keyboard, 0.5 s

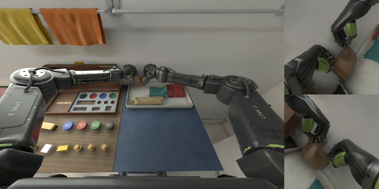R 31 443 586, -17 87 47, -41 -49 77, 2, tips 16 42 122, 21 59 125, 4 58 124, -13 55 121, -28 56 109. L -62 447 583, 17 87 45, -44 48 -76, 1, tips 16 -42 123, 21 -58 124, 4 -57 125, -12 -53 121, -27 -55 109. Base. Head 0 49. Camera 1391, 0 75 66, 100 0 0

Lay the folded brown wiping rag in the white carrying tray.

R> f31 s7 x2 L> f31 s8 x1
